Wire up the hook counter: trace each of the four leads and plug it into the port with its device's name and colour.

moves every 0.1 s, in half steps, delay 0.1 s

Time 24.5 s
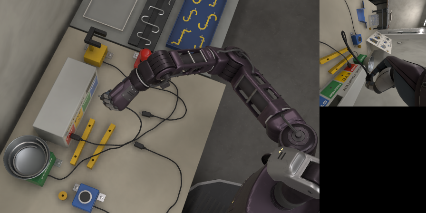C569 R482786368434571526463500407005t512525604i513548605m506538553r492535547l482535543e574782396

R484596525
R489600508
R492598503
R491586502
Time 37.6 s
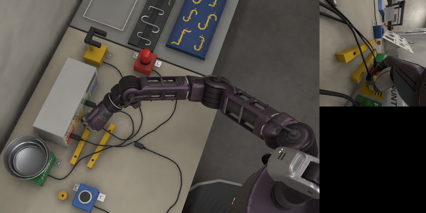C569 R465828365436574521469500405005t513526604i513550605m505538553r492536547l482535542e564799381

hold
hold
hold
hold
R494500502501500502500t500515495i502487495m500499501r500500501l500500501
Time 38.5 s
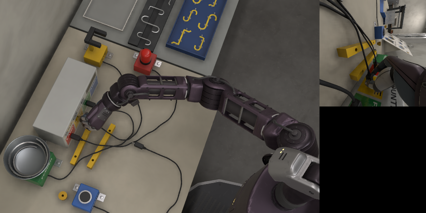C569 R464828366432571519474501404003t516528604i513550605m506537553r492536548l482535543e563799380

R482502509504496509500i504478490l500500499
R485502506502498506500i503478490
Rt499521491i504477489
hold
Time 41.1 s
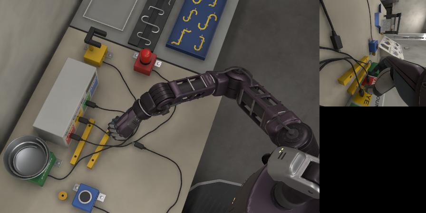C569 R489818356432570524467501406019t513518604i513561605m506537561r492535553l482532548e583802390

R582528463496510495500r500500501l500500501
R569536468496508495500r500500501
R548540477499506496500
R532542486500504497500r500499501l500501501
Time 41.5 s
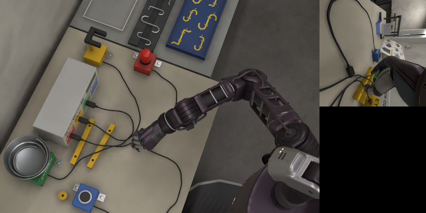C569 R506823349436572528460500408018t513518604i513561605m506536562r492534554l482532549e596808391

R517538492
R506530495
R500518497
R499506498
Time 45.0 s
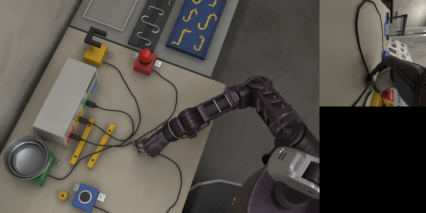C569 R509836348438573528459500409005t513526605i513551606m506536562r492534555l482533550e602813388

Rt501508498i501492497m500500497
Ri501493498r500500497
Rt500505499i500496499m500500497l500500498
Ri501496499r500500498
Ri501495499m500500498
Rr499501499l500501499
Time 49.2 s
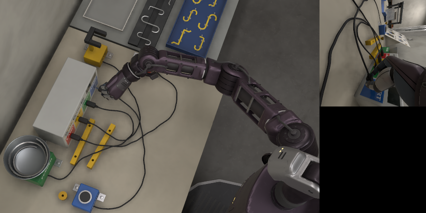C569 R478828392438575524465500406005t513526604i513550606m506536557r492535550l482534545e576796390

R491498502500492500500
R492498503500492500500
R492498503501492502500
R494498502501492502500
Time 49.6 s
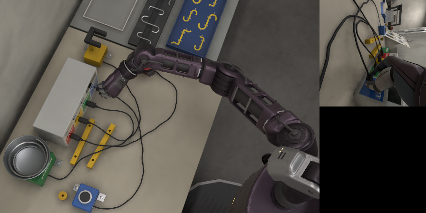C569 R476828392437575520469499405004t514526604i513550606m506536557r492535550l482534545e572795389

R496500501
Rt499506498i501493497
Rt499507498i501492497m500501499
Rt499508498i501491497m500501498r500500499l500500499
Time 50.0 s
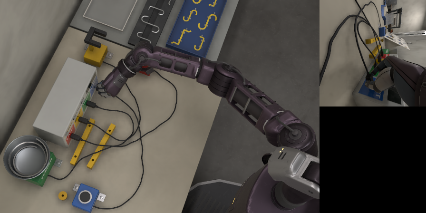C569 R476828393436575518472500404004t514527604i514550606m506536557r492535550l482534545e571794388

R496498498t499512497i501488496
R494498499501500502500t500519493i503481492
R492498503502498503500t501524490i505476489m500500499r500501499l500501499
R488500504503496508500i504476488m500500498r500501498
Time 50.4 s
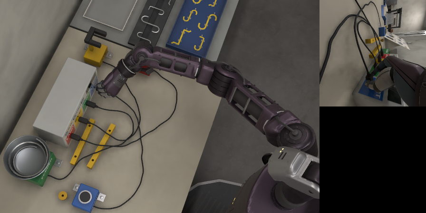C569 R476828393436575518472500404004t514527604i514549605m506538555r492535549l482534544e570794388

R484500505504496509500l500501499
R483500508504496509500
R483498508504496509500t498523490
R483500508503498508500
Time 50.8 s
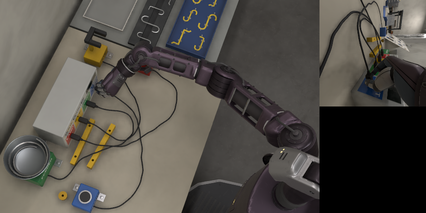C569 R474828394432571518476501403002t517529604i514550605m506538553r492536547l481535543e569795387

Rt498522491i504475488
R486500505
hold
hold
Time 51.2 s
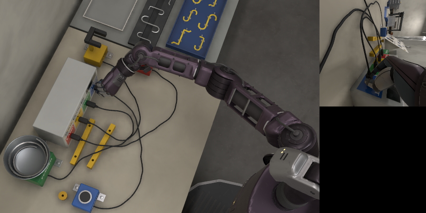C569 R473828394430569517477501403002t518530603i513550605m506538553r492536547l481535543e568795387

hold
R496500501t498520492i505476489
R500500497t497518493i504478491
R502500499t497517494i504480492
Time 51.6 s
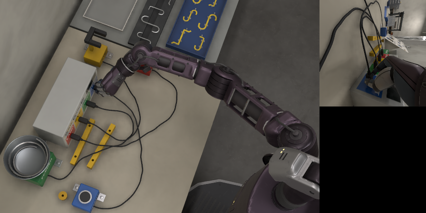C569 R473828394430569517477501403002t518529604i513550605m506537553r492536547l481535543e569795387

R503500498t497516494i504481492
Rt497515495i503482493
hold
R500498497t497509497i502488496
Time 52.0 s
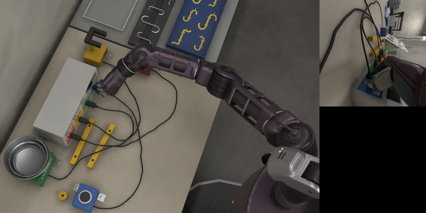C569 R474828394430569518476501403003t516528604i513550606m506537553r492536547l481535543e570795388

Rt497505498i501492497
Rt498504499i501494498
R502496499t499502500i500498500
R502492499t500499500i500501500
R503484498t500498500i499502500
R508474494t500495500i499504500
R520464487t498483500i500517499m500500502r500500501l500499503
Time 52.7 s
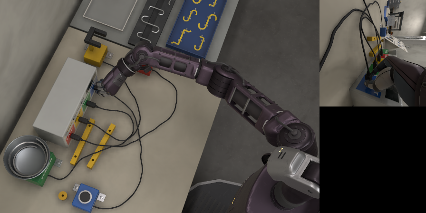C569 R474826394430569518476501403006t516526604i513553606m506537553r492536547l481535543e570795388

R531456482499500498500t497481500i500519499m500499506r500498505
R545448474498504497500m499500505r500499504l500499503
R558442467497506492500i500506500m499500505
R568442461497508490500m500500504r500499503l501498503
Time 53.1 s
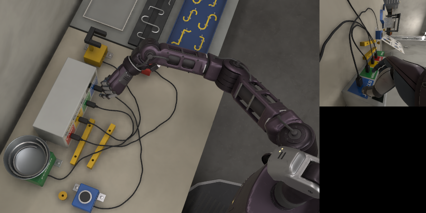C569 R480818391431570518475501403032t514509605i512571605m506537558r492534551l481534546e578794393

R574442459496508491500t499499500l501499503
R574446459496508491500m500500502r500499503
R573452460496506491500
R565460464496506491500l500500501
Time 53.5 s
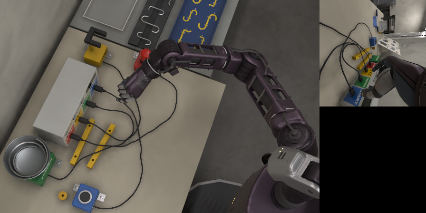C569 R495806383437574521469500405036t513506605i512572606m506537562r492533554l482533549e591789399

R556466468497506492500r500500501
R545470474498504494500
R539476478
R530484483
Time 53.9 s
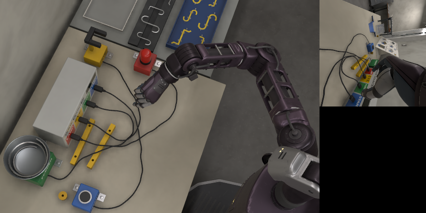C569 R508799377441578522465500406036t513506605i512572606m505537562r492533555l482533550e599785402

R522488486
R511492492
hold
hold
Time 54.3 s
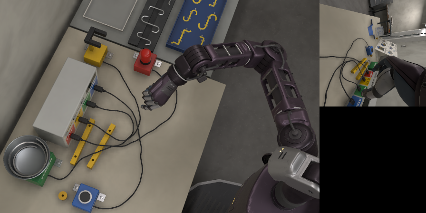C569 R512796374442578522465500406036t513506605i512572606m505537562r492533555l482533550e603784403

hold
R500500497
hold
hold
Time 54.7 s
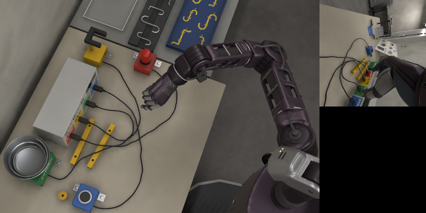C569 R512796374442578522465500406036t513506605i512572606m505537562r492533555l482533550e603784403

hold
hold
hold
hold
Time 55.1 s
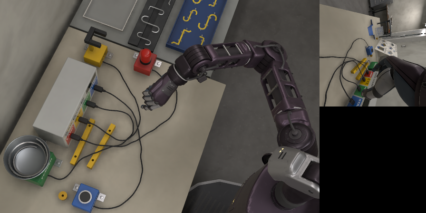C569 R512796374442578522465500406036t513506605i512572606m505537562r492533555l482533550e603784403

done
